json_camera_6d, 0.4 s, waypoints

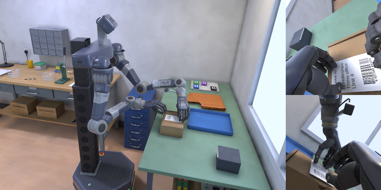R 141 114 1462, 73 68 12, 65 -62 -44, 16, tips 15 32 124, 21 63 126, 4 62 125, -12 62 121, -28 65 110. L 249 153 1448, -3 92 40, -9 -40 91, 36, tips 15 -22 124, 21 -72 125, 4 -72 125, -12 -73 122, -27 -75 109. Base. Camera 816, 3 -91 -41
{"right": {"position": [0.141, 0.114, 1.462], "rotation": [0.230, -0.398, 0.888, 0.648, -0.618, -0.444], "gripper": 0.016, "thumb": [0.015, 0.032, 0.124], "index": [0.021, 0.063, 0.126], "middle": [0.004, 0.062, 0.125], "ring": [-0.012, 0.062, 0.121], "little": [-0.028, 0.065, 0.110]}, "left": {"position": [0.249, 0.153, 1.448], "rotation": [-0.996, 0.013, -0.092, -0.090, -0.400, 0.912], "gripper": 0.036, "thumb": [0.015, -0.022, 0.124], "index": [0.021, -0.072, 0.125], "middle": [0.004, -0.072, 0.125], "ring": [-0.012, -0.073, 0.122], "little": [-0.027, -0.075, 0.109]}, "base": [0.000, 0.000, 0.000]}

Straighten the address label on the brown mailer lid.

{"right": {"position": [0.137, 0.113, 1.463], "rotation": [0.231, -0.396, 0.889, 0.650, -0.617, -0.444], "gripper": 0.016, "thumb": [0.015, 0.032, 0.124], "index": [0.021, 0.063, 0.126], "middle": [0.004, 0.062, 0.125], "ring": [-0.012, 0.062, 0.121], "little": [-0.028, 0.065, 0.110]}, "left": {"position": [0.249, 0.157, 1.451], "rotation": [-0.996, 0.009, -0.094, -0.090, -0.404, 0.910], "gripper": 0.037, "thumb": [0.015, -0.022, 0.125], "index": [0.021, -0.072, 0.125], "middle": [0.004, -0.075, 0.126], "ring": [-0.012, -0.073, 0.121], "little": [-0.027, -0.075, 0.109]}, "base": [0.000, 0.000, 0.000]}
